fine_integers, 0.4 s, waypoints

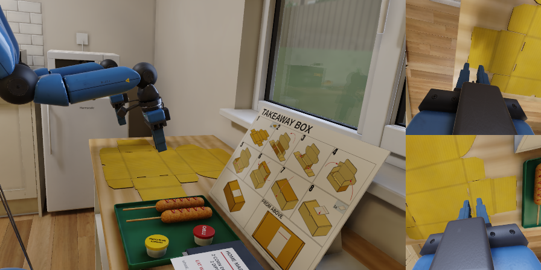R 620 -153 110, 25 0 -97, 0 -100 0, 17. L 559 273 90, 24 0 -97, 0 -100 0, 20. Base. Camera 373 -1097 417, 37 89 -26, 93 -36 7
62029,-15260,11037,31141,-28,4025,1687,55936,27319,9044,-31157,-32,-3747,2047,0,0,0

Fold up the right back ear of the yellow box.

66239,-20523,8162,30987,-34,5240,0,64425,21775,8498,-30971,-38,-5041,42,-1,-10,0
